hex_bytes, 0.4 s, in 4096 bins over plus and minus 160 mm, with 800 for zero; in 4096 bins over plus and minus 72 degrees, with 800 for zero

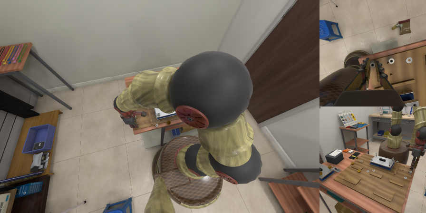R -163 724 255, 0 100 0, -4 0 100, 16. Camera 763, 0 88 47, 100 0 0

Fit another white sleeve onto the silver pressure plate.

706909618800800800EAA
